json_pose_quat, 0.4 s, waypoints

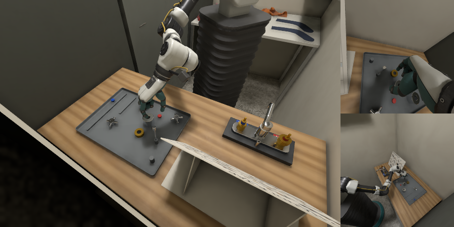R 417 -641 146, 10 1 -100, 9 -100 0, 33, tips 15 14 124, 15 79 125, 6 44 74, -10 40 66, -21 39 59. Base. Camera 804 -705 589, -61 20 -76, 36 93 -4
{"arm": {"position": [0.417, -0.641, 0.146], "rotation": [0.000, -0.998, -0.045, -0.048], "gripper": 0.033, "thumb": [0.015, 0.014, 0.124], "index": [0.015, 0.079, 0.125], "middle": [0.006, 0.044, 0.074], "ring": [-0.010, 0.040, 0.066], "little": [-0.021, 0.039, 0.059]}, "base": [0.000, 0.000, 0.000]}

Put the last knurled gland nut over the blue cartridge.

{"arm": {"position": [0.377, -0.713, 0.107], "rotation": [0.000, -0.998, 0.012, -0.060], "gripper": 0.035, "thumb": [0.015, 0.012, 0.125], "index": [0.015, 0.081, 0.126], "middle": [0.006, 0.044, 0.075]}}
